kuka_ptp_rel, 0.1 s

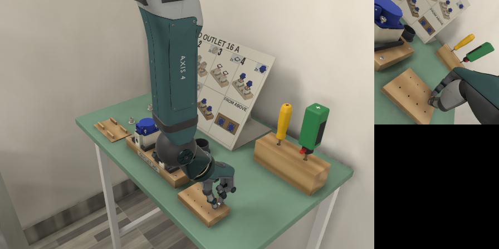R joints 87 71 108 -37 -11, 97 -491 36, -12 -3 -99, 21 -98 1, 0, tips 15 36 125, 16 56 126, 6 44 73. Torso joints 838. Base. Camera -371 -174 608, 75 -38 -54, -44 -90 1

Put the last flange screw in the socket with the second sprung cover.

PTP_REL {A1 0.01, A2 -0.25, A3 0.19, A4 0.06, A5 0.00}
